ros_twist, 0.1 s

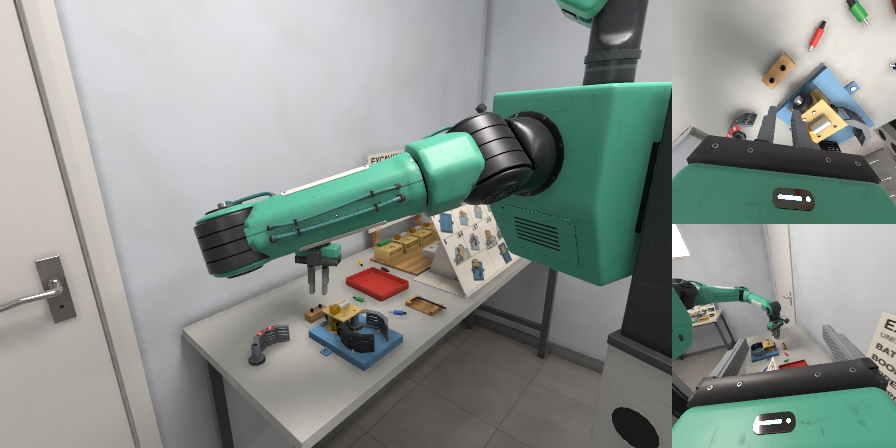R 583 -147 435, -7 100 -7, 100 7 5, 110. L 457 392 106, -7 8 -99, -62 -78 -3, 22. Base. Camera -344 689 546, 87 -39 -30, -42 -91 -5

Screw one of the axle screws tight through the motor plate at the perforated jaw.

right_twist: {linear: {x: 0.000, y: 0.000, z: 0.000}, angular: {x: 0.00, y: 0.00, z: 0.00}}
right_gripper: {position: 0.110}
left_twist: {linear: {x: 0.046, y: 0.018, z: -0.048}, angular: {x: -0.03, y: -0.15, z: 1.79}}
left_gripper: {position: 0.022}
cmd_vel: {linear: {x: 0.000, y: 0.000}, angular: {z: 0.00}}
